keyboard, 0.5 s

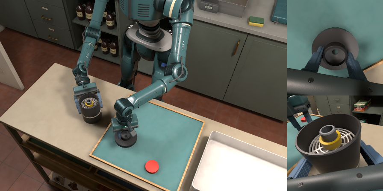R -252 1015 760, 32 35 -88, -94 1 -33, 95. L -77 1042 629, -1 100 0, -97 -1 -24, 50. Base. Camera 1932, 0 77 64, 100 -1 0

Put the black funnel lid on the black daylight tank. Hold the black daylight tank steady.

R> x11 L> a5 r38 w2 q6 x11
